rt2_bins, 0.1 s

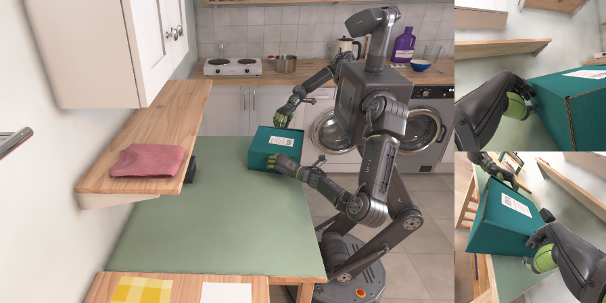R 289 -317 901, 22 27 -94, 58 73 35, 21, tips 15 29 124, 21 64 125, 4 66 126, -13 66 122, -28 67 109. L 358 0 886, 42 -70 -58, -70 16 -70, 14, tips 15 -32 124, 21 -61 125, 4 -61 125, -12 -62 121, -28 -64 109. Base. Camera 498 1142 1625, 5 -86 -51, -100 -5 -3

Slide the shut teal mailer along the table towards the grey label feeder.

0 131 126 128 128 128 128 188 128 128 128 128 128 128 128 128 128 128 128 128 128 128 128 129 127 128 128 128 129 215 128 128 128 128 128 128 128 128 128 128 128 128 128 128 128 128 128 128
